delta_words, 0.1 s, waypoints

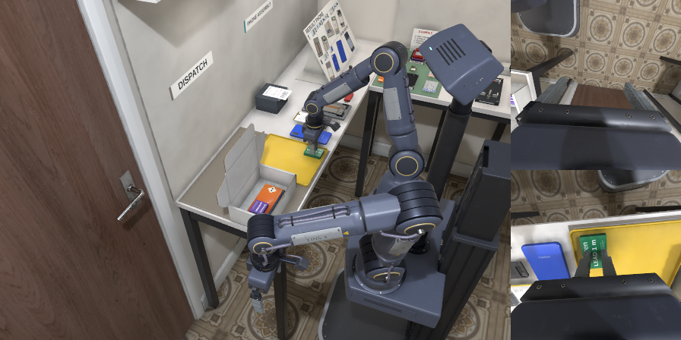R 154 1106 1242, 0 100 0, -46 0 -89, 19. L -34 942 542, 0 100 0, -39 0 -92, 110. Base. Camera 1137, -5 70 72, 100 7 0

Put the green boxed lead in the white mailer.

R left 2 down 2 near 6 tipaway 0 open 1 L near 1 B500500500
